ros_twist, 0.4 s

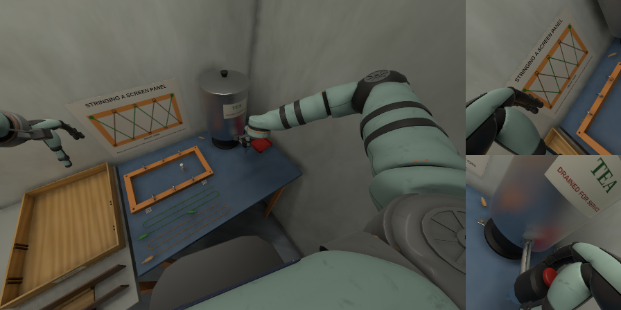R 535 -240 154, 0 1 -100, 97 -24 0, 49, tips 13 9 105, 20 70 106, 5 70 106. L 468 291 357, 0 0 -100, -100 0 0, 81, tips 13 10 103, 18 -89 104, 3 -90 105. Head -17 49. Camera 92 -24 671, 59 -20 -78, -30 -95 1

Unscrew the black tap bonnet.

right_twist: {linear: {x: 0.002, y: 0.001, z: 0.000}, angular: {x: 0.00, y: 0.01, z: -2.10}}
right_gripper: {position: 0.049}
right_thumb: {thumb_x: 0.000, thumb_y: 0.000, thumb_z: 0.000}
right_index: {index_x: 0.000, index_y: 0.000, index_z: 0.000}
right_middle: {middle_x: 0.003, middle_y: -0.001, middle_z: 0.000}
left_twist: {linear: {x: 0.001, y: 0.002, z: -0.001}, angular: {x: 0.00, y: 0.00, z: 0.00}}
left_gripper: {position: 0.081}
left_thumb: {thumb_x: 0.000, thumb_y: 0.000, thumb_z: 0.000}
left_index: {index_x: 0.000, index_y: 0.000, index_z: 0.000}
left_middle: {middle_x: 0.000, middle_y: 0.000, middle_z: 0.000}
head: {pan: 0.00, tilt: 0.00}
